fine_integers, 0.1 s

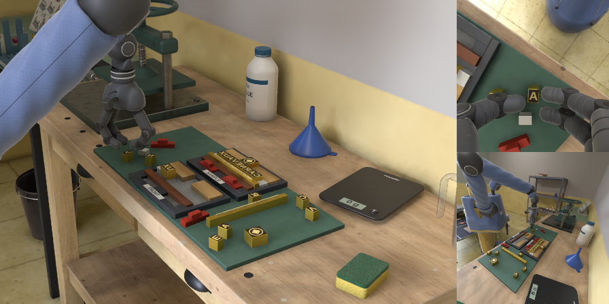R 589 -361 930, -1 0 -100, 0 100 0, 20, tips 0 -22 158, 15 20 160, -15 21 160. Base. Camera -680 -1281 1626, 81 41 -42, 45 -89 1
58929,-36097,92981,-70,-31337,23,1966,0,-2174,15843,1517,2029,16019,-1517,2055,16009,0,0,0

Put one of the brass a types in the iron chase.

58893,-36036,92792,-57,-31346,12,1988,0,-2225,15815,1517,1981,15995,-1517,2085,16023,2,-1,-4
